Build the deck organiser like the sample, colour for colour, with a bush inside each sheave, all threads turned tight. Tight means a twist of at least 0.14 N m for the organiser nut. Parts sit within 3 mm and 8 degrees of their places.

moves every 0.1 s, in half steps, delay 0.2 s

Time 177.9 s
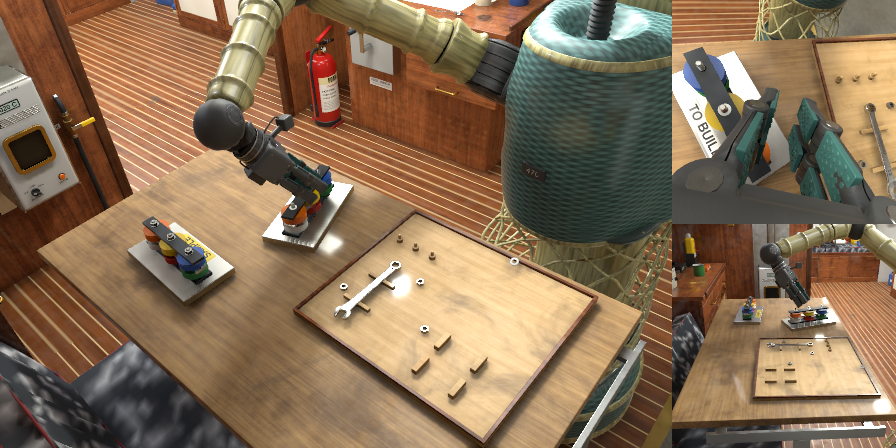C540 R480670477551579532553500415023e469602573

R573500477494420503500e548434422
R573498477494420503500e557426429
R573498475494420503500e565426434
R571498475492420501500e558440445
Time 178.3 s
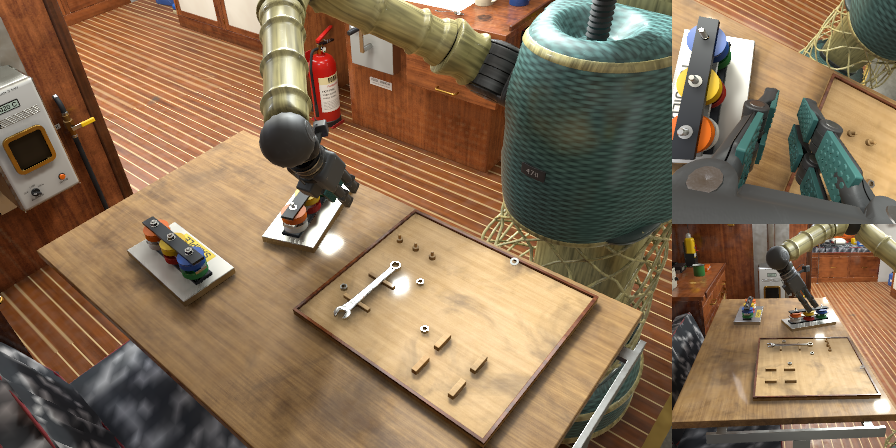C540 R496670472522583552592500461023e478590557

R571498475492420499500e538466459
R571500475492420497500e523484466
R571502475492422495500e517492471
R573500475492422495500e513494473
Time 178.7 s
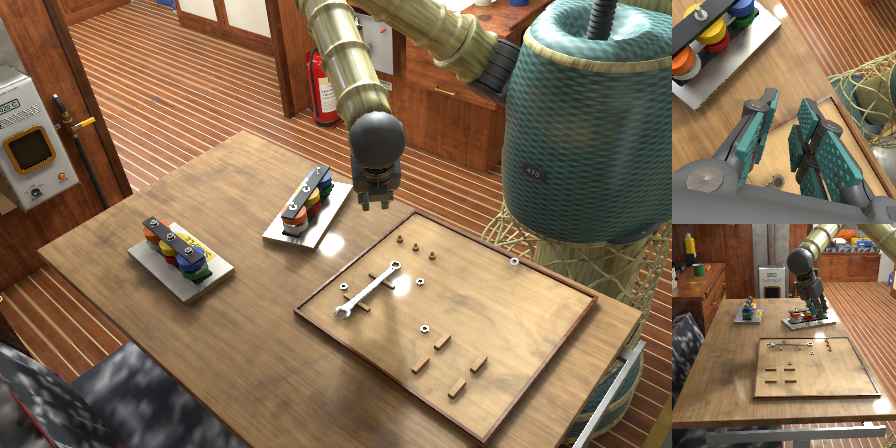C540 R511670467489586550598500521023e487581546

R573498475494420495500e508498477
R573500473495420493500e506502478
R573502473495420493500e504506480
R573502473497422492500e498508482
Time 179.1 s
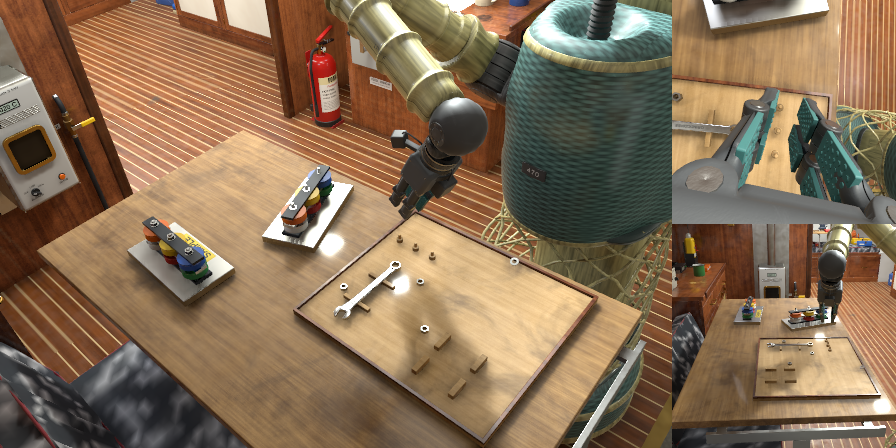C540 R527670461466588532568500573023e490580541

R573500473499422492500e494514483
R573502473499420492500e492518483
R573504473499420490500e488524483
R575510475501420490500e482530478
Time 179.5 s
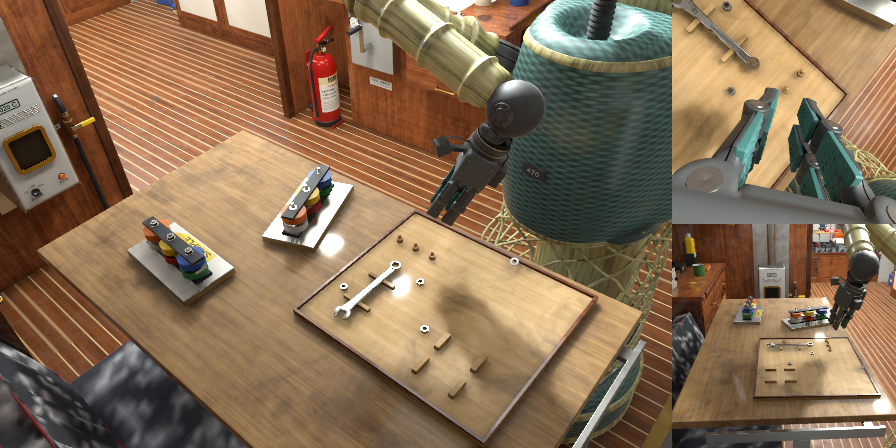C540 R543670455459591506514500599023e490583536

R573530475503422490500e479542466
R571552475505424490500e478554456
R562572478505434492500e479560450
R550578483503448494500e483558452
